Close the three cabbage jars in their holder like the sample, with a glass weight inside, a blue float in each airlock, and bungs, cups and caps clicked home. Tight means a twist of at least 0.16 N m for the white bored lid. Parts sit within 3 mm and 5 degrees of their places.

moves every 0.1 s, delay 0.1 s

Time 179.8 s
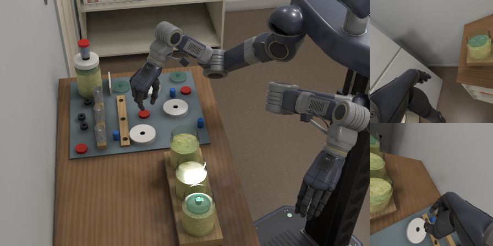C543 R472780579500600500429500429014t515526624i515568625m507543574r490540566l479539560e531781633 L584768470500600500561500579096t515512623i521394624m504394625r487393622l472396602e575751550

R481508548e509496516
R481509548e507494516
R481510548
R481510548
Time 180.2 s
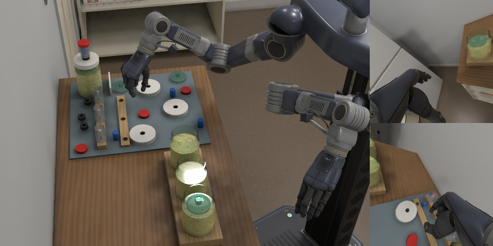C543 R462784600500600500429500429014t515526624i515568625m507543574r490540566l479539560e535780640 L584768470501600500561500579096t515512623i521394624m504394625r487393622l472396602e575751550

R481511548
R481512547
R481513547
R481515546e495484509
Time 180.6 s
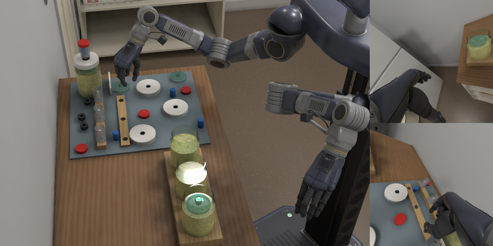C543 R453789622500600499429500429014t515526624i515568625m507543574r490540566l479539560e536777644 L584768470500600500561500579096t515512623i521394624m504394625r487393622l472396602e575751550

R482517546
R483519544
R484521540
R488522531
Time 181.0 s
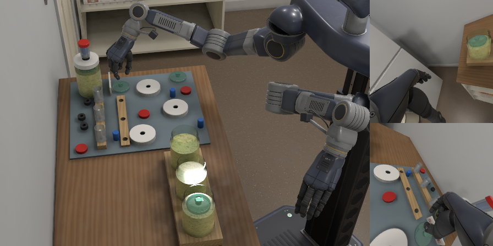C543 R445798642500600499429500429014t515526624i515568625m507543574r490540566l479539560e533770647 L584768470500600500561500579096t515512623i521394624m504394625r487393622l472396602e575751550

R492521521
R496515511
R500509504501500500500
R501504500
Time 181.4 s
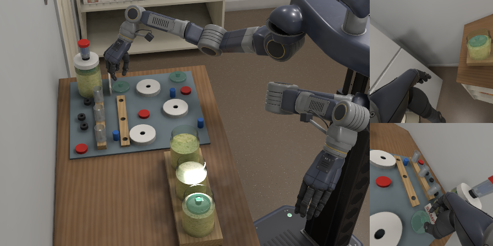C543 R441806650500600499429500429014t515526624i515568625m507543574r490540566l479539560e529765646 L584768470501600500561500579096t515512623i521394624m504394625r487393622l472396602e575751549

R501501500
hold
R502499499
R502499499
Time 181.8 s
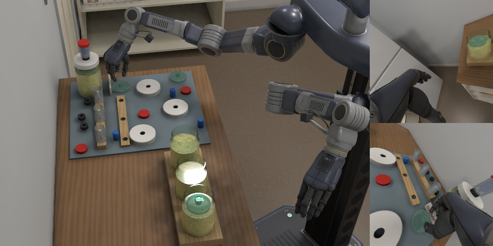C543 R441807650500600500429500429014t515526624i515568625m507543574r490540566l479539560e529765646 L584768470500600500561500579096t515512623i521394624m504394625r487393622l472396602e575751550

hold
Rt500498500i500501500
R502503499
R502509499
R501512499
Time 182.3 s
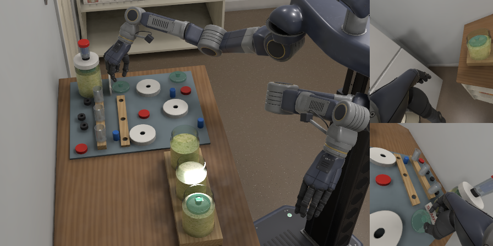C543 R441808650500600500429500429016t515525624i515569625m507543574r490540566l479539560e529765646 L584768470501600500561500579096t515512623i521394624m504394625r487393622l472396602e575751550

R501513499
R502510499
R502506499
R502502500
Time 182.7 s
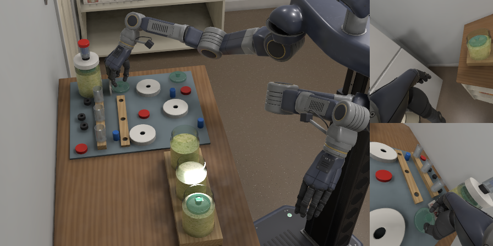C543 R441814650500600500429500429017t515524624i515569625m507543574r490540566l479539560e529767645 L584768470501600500561500579096t515512623i521394624m504394625r487393622l472396602e575751550

R502501500
hold
hold
R501498499
